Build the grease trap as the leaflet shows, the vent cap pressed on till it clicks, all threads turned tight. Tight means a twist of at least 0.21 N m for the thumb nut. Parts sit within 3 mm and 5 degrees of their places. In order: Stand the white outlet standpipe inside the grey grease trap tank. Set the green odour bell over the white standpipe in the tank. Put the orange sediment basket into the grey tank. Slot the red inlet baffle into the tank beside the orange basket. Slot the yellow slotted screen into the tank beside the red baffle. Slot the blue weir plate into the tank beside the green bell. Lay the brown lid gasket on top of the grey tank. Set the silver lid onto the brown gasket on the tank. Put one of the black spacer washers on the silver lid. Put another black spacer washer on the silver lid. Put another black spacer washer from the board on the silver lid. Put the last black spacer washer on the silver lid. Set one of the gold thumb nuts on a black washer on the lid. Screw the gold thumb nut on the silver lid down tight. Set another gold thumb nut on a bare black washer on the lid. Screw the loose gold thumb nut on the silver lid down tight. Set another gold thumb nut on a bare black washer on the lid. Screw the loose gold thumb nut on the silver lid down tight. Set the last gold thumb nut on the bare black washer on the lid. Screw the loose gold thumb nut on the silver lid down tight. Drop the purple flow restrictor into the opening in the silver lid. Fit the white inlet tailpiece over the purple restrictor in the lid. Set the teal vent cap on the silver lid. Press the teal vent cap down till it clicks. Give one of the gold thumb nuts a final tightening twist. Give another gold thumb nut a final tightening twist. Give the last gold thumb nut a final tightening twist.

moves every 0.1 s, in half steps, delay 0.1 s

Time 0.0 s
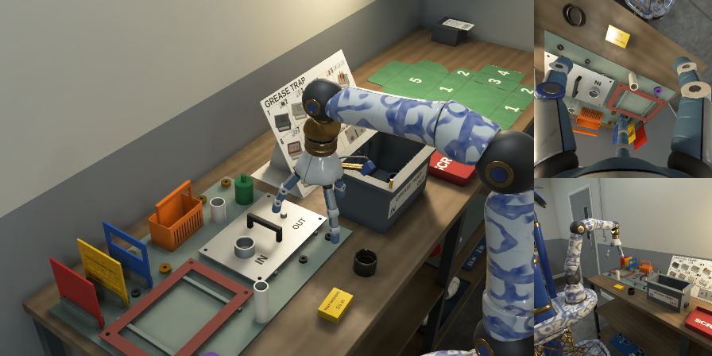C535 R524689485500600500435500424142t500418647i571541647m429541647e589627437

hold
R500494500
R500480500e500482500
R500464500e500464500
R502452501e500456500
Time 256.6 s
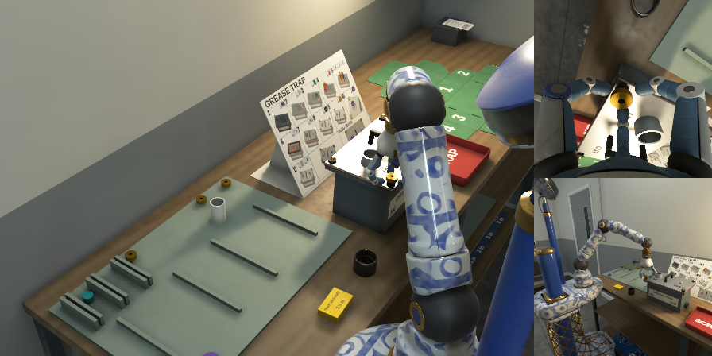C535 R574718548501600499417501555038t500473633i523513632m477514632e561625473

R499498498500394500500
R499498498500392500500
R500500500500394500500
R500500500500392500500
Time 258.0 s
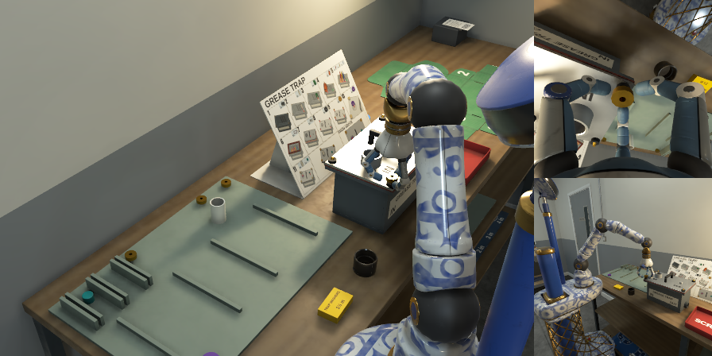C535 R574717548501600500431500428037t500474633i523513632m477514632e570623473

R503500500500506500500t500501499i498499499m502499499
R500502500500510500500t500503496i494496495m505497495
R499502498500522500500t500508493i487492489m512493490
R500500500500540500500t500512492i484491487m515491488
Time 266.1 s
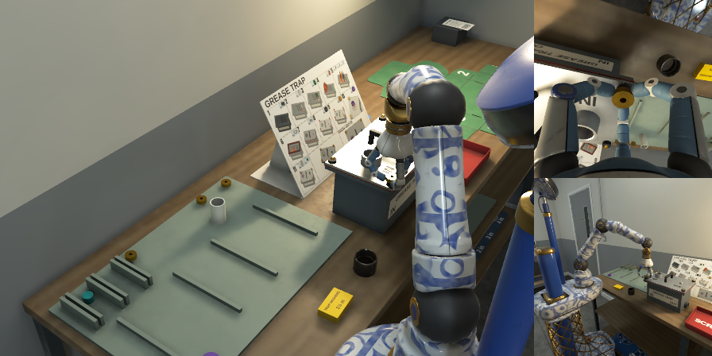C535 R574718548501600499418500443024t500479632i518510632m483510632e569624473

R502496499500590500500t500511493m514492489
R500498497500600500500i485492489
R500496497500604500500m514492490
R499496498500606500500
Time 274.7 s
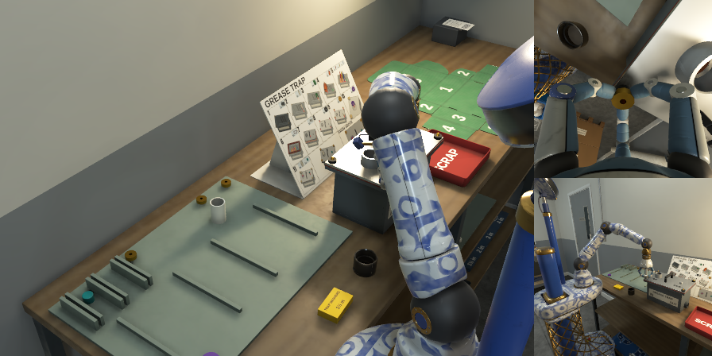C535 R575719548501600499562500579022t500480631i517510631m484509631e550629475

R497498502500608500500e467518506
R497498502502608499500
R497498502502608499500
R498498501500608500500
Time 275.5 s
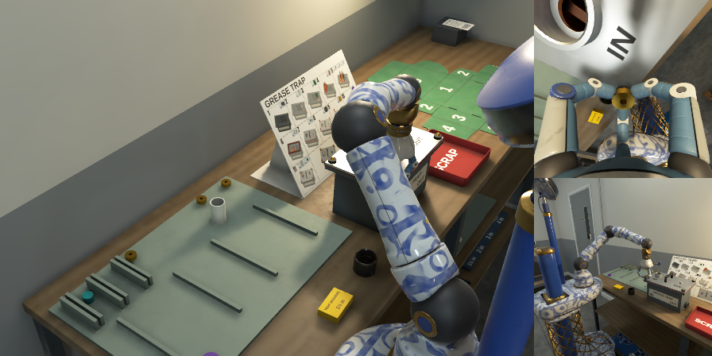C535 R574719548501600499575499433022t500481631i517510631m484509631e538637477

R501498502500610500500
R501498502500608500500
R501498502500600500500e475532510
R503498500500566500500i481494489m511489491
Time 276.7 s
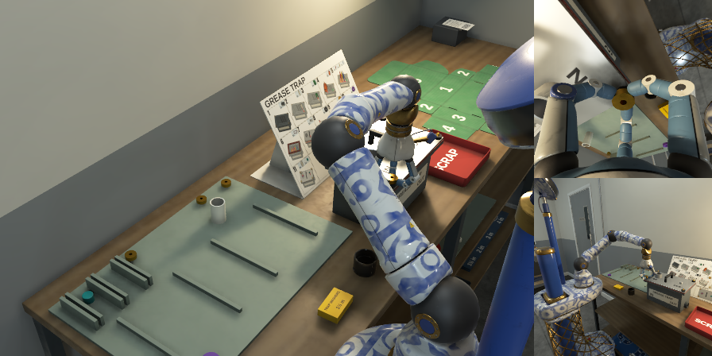C535 R575719548500600500476500403022t500482630i519505630m487514630e530645480

R500498500500516500500
R498500501500528500500
R498500501500522500500i481501490m509481489
hold
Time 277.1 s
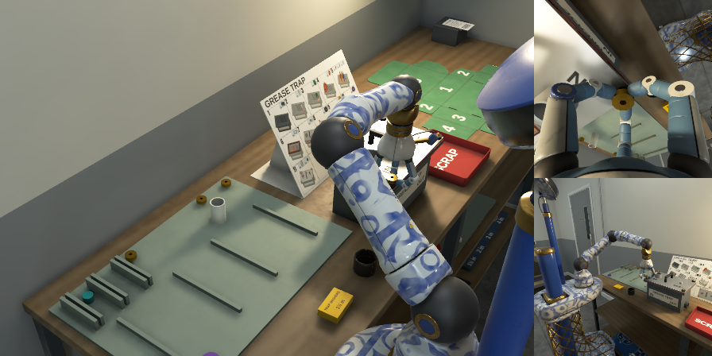C535 R575719548500600500466500406021t500482630i518505631m486513631e530646480

Ri480502489
hold
hold
hold
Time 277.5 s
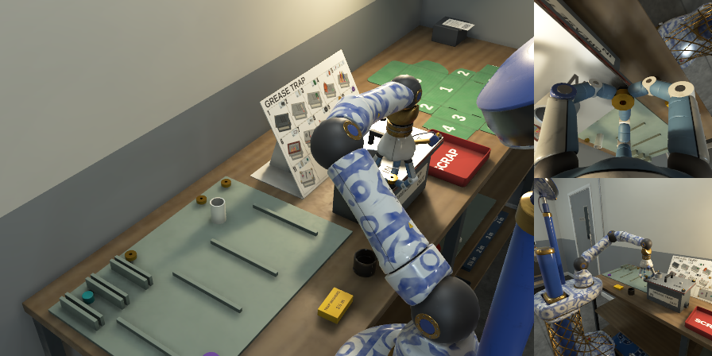C535 R575719548500600500463500407021t500482630i517507631m485512631e530646480

Rt500509495i481502489m511482488
R500500500500500500500
hold
R498500501
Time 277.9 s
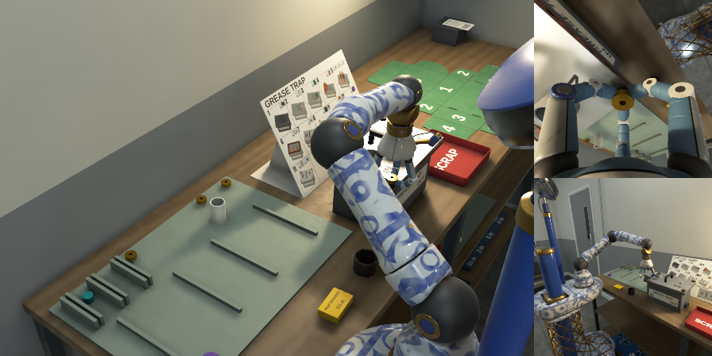C535 R575719548500600500463500407022t500481630i516508630m483510631e530646480

hold
Ri484498490m514485488
Rt500504497i492499496m507493495
R496500501t500499500i500499500m501500500
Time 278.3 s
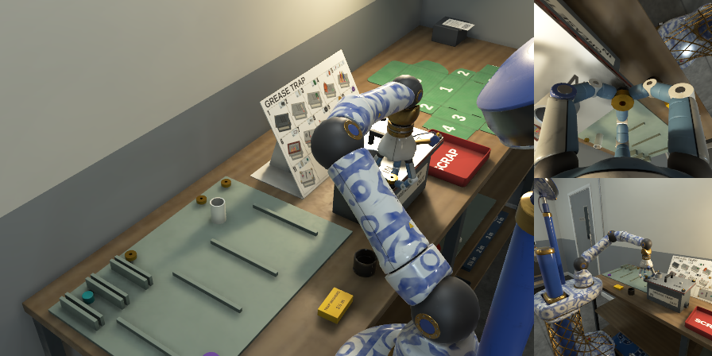C535 R575719548500600500463500407022t500481630i515509630m482509631e530646480

R496500501499494498500i501501500m500501500
R496500501499484498500t500499500m499500500
R497500502500456500500t500498500i501502500m498500500
R497500500500422500500t500497500i501502499m497501500
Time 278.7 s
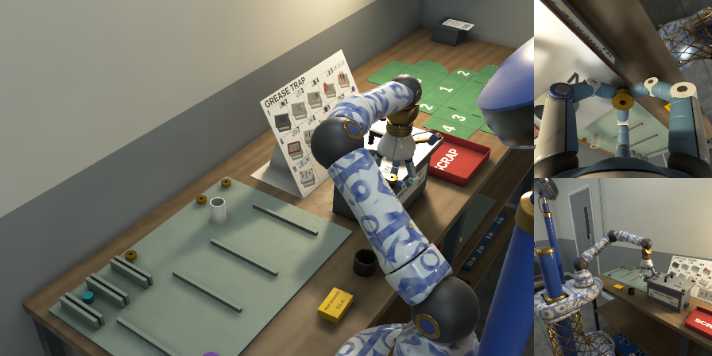C535 R575719548500600500468500405026t500479631i518509631m481511631e530646480

R500500500500402500500t500495501i504503500m497502500
R500500500500396500500i505503501m497502501
R500498500502394499500t500497501i505503501m498502501e519476492
R500498500502394499500t500499501i502501501
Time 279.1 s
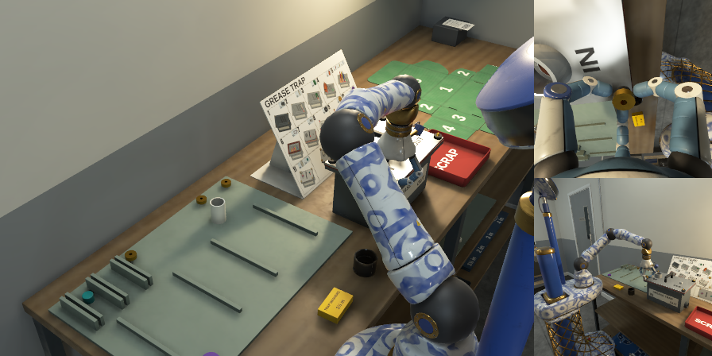C535 R574719548500600500533500406034t500474631i522513631m478512632e535640479

R500500500499396498500
R500500500500396500500
R500498500500396500500
R502498499500394500500
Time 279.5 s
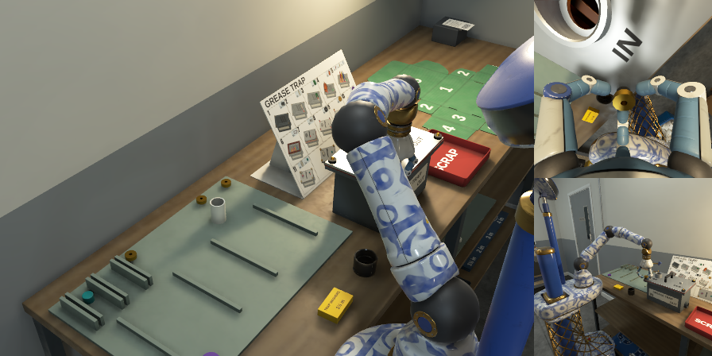C535 R574719548500600500590500457038t500473632i524514632m477513632e540635477

R502500499500396500500
R500500500500396500500
R500498500500396500500
R500498500500396500500e521488495
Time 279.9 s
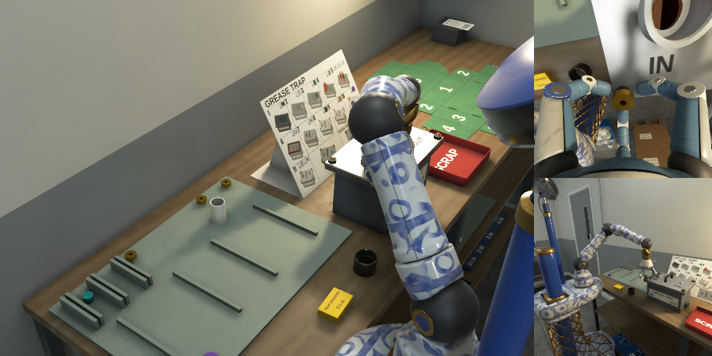C535 R574719548500600500594500534038t500473632i524514632m477513632e547631476

R500498500500394500500
R500500500500396500500
R500500500500396500500
R500500500500396500500
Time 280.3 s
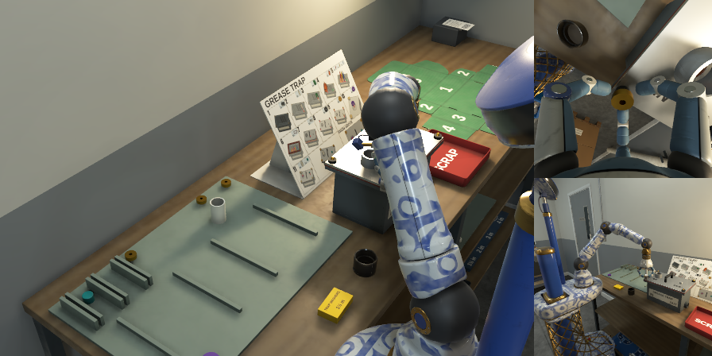C535 R574719548500600500542500591038t500473632i524514632m477513632e552628475

R500500500500394500500
R500498500499396498500
R500498500499396498500
R500500500500396500500
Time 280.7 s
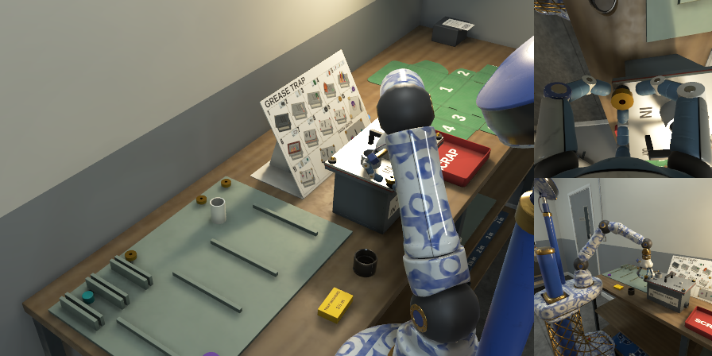C535 R574719548500600500465500594038t500473632i524514632m477513632e558626474

R502500499500394500500
R502500499500396500500
R500498500500396500500
R500498500500396500500
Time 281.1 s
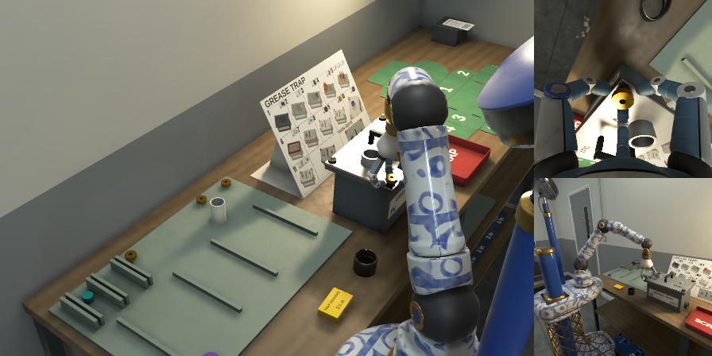C535 R574719548500600500409501542038t500473632i524514632m477513632e563625474

R499500498500396500500
R499500498500394500500e513500498
R500500500500424500500
R498500501500466500500
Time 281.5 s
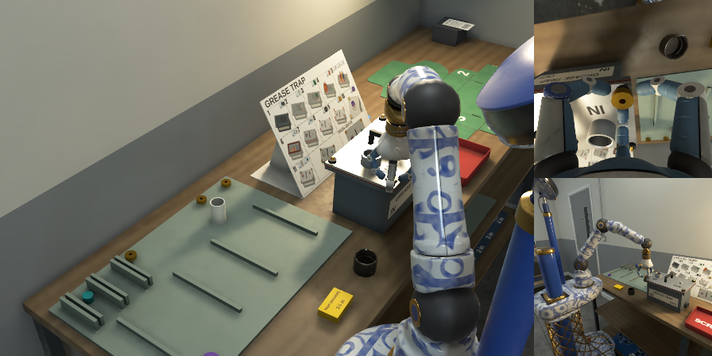C535 R574719548500600500406500465038t500473632i524514632m477513632e567624473

R500500500500492500500
hold
Rt500501500
R502498499t500507500i495497500m505497500
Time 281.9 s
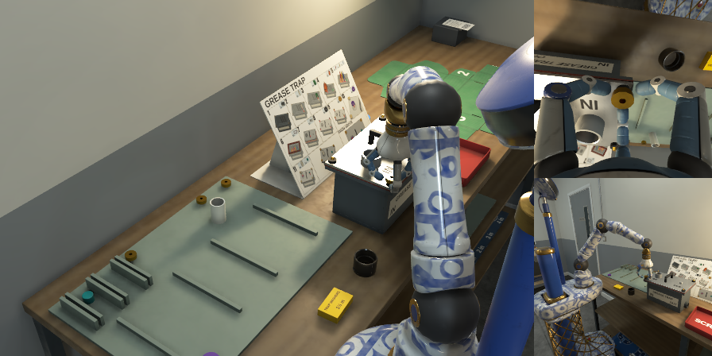C535 R574719548500600500413500451038t500473632i524514632m477513632e568624473

R502496499500502500500t500512500i490494500m510494500
R502496499500506500500i490494500
R500498500500508500500t500499498i500500498m501500498
R499500498500518500500t500503494i494496493m507496492
